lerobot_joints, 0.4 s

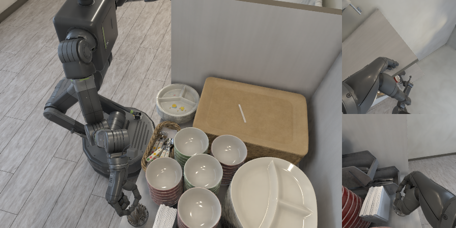R joints 18 28 47 107 -13 -89 80, 345 -706 169, 61 -31 -73, -48 -88 -3, 0, tips 17 36 107, 19 52 108, 6 43 71, -10 40 63, -22 39 57. L joints 53 56 -29 131 114 -30 69, 344 53 443, -38 -92 6, -93 37 -4, 96, tips 15 12 123, 21 -106 124, 4 -106 125, -13 -107 122, -28 -104 102. Torso joints 257. Camera 492 -954 983, -8 61 -78, 99 13 0
{"right_j1.pos": 18.1, "right_j2.pos": 28.5, "right_j3.pos": 46.9, "right_j4.pos": 107.4, "right_j5.pos": -13.3, "right_j6.pos": -88.7, "right_j7.pos": 79.6, "right_grip.pos": 0, "right_thumb_x.pos": 17.4, "right_thumb_y.pos": 36.0, "right_thumb_z.pos": 106.6, "right_index_x.pos": 19.1, "right_index_y.pos": 52.0, "right_index_z.pos": 108.0, "right_middle_x.pos": 6.4, "right_middle_y.pos": 43.3, "right_middle_z.pos": 71.1, "right_ring_x.pos": -9.8, "right_ring_y.pos": 40.4, "right_ring_z.pos": 62.8, "right_little_x.pos": -21.7, "right_little_y.pos": 39.2, "right_little_z.pos": 57.1, "left_j1.pos": 52.6, "left_j2.pos": 56.3, "left_j3.pos": -29.3, "left_j4.pos": 131.2, "left_j5.pos": 113.8, "left_j6.pos": -30.2, "left_j7.pos": 69.3, "left_grip.pos": 100, "left_thumb_x.pos": 15.0, "left_thumb_y.pos": 11.9, "left_thumb_z.pos": 123.1, "left_index_x.pos": 21.1, "left_index_y.pos": -105.6, "left_index_z.pos": 124.2, "left_middle_x.pos": 4.0, "left_middle_y.pos": -106.2, "left_middle_z.pos": 125.3, "left_ring_x.pos": -12.6, "left_ring_y.pos": -106.9, "left_ring_z.pos": 121.5, "left_little_x.pos": -28.2, "left_little_y.pos": -104.4, "left_little_z.pos": 102.2, "t1.pos": 256.9}

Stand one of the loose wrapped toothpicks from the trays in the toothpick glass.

{"right_j1.pos": 14.3, "right_j2.pos": 24.5, "right_j3.pos": 47.3, "right_j4.pos": 105.6, "right_j5.pos": -14.6, "right_j6.pos": -81.8, "right_j7.pos": 83.0, "right_grip.pos": 1, "right_thumb_x.pos": 18.2, "right_thumb_y.pos": 38.5, "right_thumb_z.pos": 105.7, "right_index_x.pos": 19.4, "right_index_y.pos": 50.3, "right_index_z.pos": 107.3, "right_middle_x.pos": 6.2, "right_middle_y.pos": 43.4, "right_middle_z.pos": 70.6, "right_ring_x.pos": -9.9, "right_ring_y.pos": 40.5, "right_ring_z.pos": 62.6, "right_little_x.pos": -21.0, "right_little_y.pos": 39.2, "right_little_z.pos": 57.5, "left_j1.pos": 52.8, "left_j2.pos": 56.4, "left_j3.pos": -29.3, "left_j4.pos": 131.3, "left_j5.pos": 113.8, "left_j6.pos": -30.2, "left_j7.pos": 69.5, "left_grip.pos": 100, "left_thumb_x.pos": 15.0, "left_thumb_y.pos": 11.9, "left_thumb_z.pos": 123.1, "left_index_x.pos": 21.1, "left_index_y.pos": -105.6, "left_index_z.pos": 124.2, "left_middle_x.pos": 4.0, "left_middle_y.pos": -106.2, "left_middle_z.pos": 125.3, "left_ring_x.pos": -12.6, "left_ring_y.pos": -106.9, "left_ring_z.pos": 121.5, "left_little_x.pos": -28.2, "left_little_y.pos": -104.4, "left_little_z.pos": 102.2, "t1.pos": 256.1}
